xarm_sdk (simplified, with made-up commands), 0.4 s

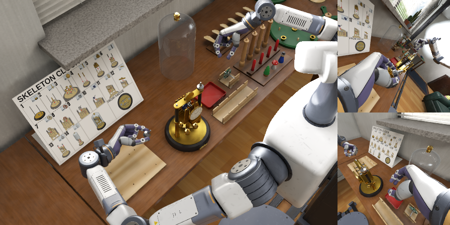R 509 -209 284, -24 52 -82, 91 42 0, 19, tips 15 30 124, 24 64 126, 6 64 125, -10 40 66, -21 39 60. L 496 224 208, -57 -79 -20, -81 58 2, 10, tips 15 -30 124, 16 -65 126, 7 -45 62, -10 -43 56, -22 -42 51. Base. Camera -87 645 1322, 43 -40 -81, -70 -71 -2
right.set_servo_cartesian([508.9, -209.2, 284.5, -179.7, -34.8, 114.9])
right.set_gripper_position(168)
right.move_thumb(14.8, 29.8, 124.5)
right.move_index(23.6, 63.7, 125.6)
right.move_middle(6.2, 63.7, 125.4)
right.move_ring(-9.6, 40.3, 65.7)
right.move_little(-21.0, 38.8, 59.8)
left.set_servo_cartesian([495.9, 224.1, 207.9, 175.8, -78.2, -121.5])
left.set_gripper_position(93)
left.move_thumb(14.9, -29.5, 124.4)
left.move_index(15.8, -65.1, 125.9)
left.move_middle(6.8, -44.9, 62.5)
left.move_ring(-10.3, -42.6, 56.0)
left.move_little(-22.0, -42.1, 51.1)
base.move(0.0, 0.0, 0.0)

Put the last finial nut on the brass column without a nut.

right.set_servo_cartesian([508.8, -209.1, 284.3, -179.8, -34.8, 114.9])
right.set_gripper_position(165)
right.move_thumb(14.8, 29.9, 124.5)
right.move_middle(6.2, 64.1, 124.6)
right.move_ring(-9.7, 40.4, 65.5)
right.move_little(-20.8, 38.7, 59.9)
left.set_servo_cartesian([494.8, 142.7, 259.0, 9.6, -83.2, 45.3])
left.set_gripper_position(0)
left.move_thumb(17.9, -41.5, 120.4)
left.move_index(17.3, -52.9, 122.7)
left.move_middle(6.8, -45.0, 62.4)
left.move_ring(-10.5, -42.9, 55.7)
left.move_little(-21.6, -42.1, 51.2)
